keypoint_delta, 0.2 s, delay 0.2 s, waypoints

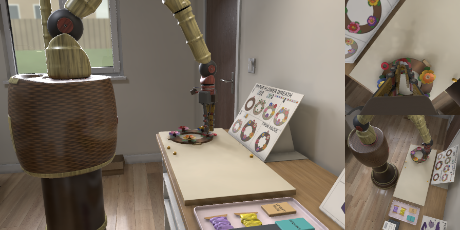R 161 364 1306, 1 100 0, -60 1 -80, 12. Base. Camera 445, 0 22 97, 100 2 0

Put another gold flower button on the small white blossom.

R499505500497500496502500504 B500499500
